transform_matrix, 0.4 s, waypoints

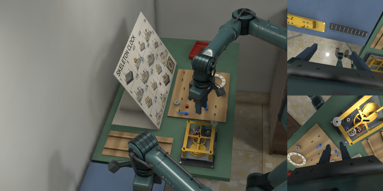R 416 -140 95, -1 0 -100, 39 92 0, 29. L 515 307 172, 0 0 -100, 0 -100 0, 110. Base. Camera 323 913 1139, 21 -70 -68, -97 -22 -7
right matrix: -0.920 0.392 -0.005 0.416 0.392 0.920 -0.003 -0.140 0.004 -0.005 -1.000 0.095; gripper: 0.029
left matrix: 1.000 0.001 0.001 0.515 0.001 -1.000 0.000 0.307 0.001 0.000 -1.000 0.172; gripper: 0.110
base: 0.000 0.000 0.000

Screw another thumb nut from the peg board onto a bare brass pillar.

right matrix: -0.916 -0.402 -0.004 0.476 -0.402 0.916 -0.006 -0.192 0.006 -0.004 -1.000 0.079
left matrix: 1.000 0.001 0.001 0.515 0.001 -1.000 0.000 0.307 0.001 0.000 -1.000 0.173
base: -0.001 0.000 0.000
